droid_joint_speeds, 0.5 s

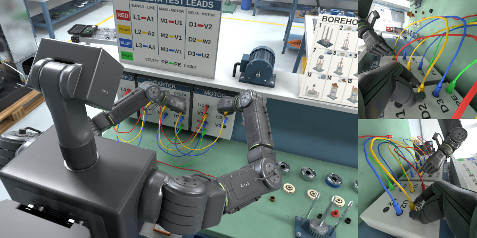R joints 59 33 -39 70 81 -64 -88, 687 -200 211, 63 1 -78, -1 100 0, 2, tips 13 29 105, 16 50 107, 6 38 53, -8 36 47, -18 35 43. L joints 56 9 -41 66 57 -58 -74, 685 -5 166, 63 -2 -78, 3 100 0, 2, tips 13 -29 104, 14 -49 106, 6 -38 53, -9 -36 47, -18 -35 43. Torso joints 802. Base. Camera -260 -311 889, 75 25 -61, 33 -94 2

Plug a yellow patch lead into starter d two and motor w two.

[-0.18, 0.12, 0.05, 0.30, -0.05, 0.17, 0.04, 0.90, -0.002, -0.020, 0.003, 0.000, 0.020, 0.003, 0.000, 0.000, 0.000, 0.000, 0.000, 0.000, 0.000, 0.000, 0.000, -0.15, 0.09, -0.03, 0.32, -0.23, 0.10, 0.19, 0.93, 0.000, 0.015, 0.002, -0.002, -0.015, 0.003, 0.000, 0.000, 0.000, 0.000, 0.000, 0.000, 0.000, 0.000, 0.000, 0.000, 0.000, 0.000, 0.000]
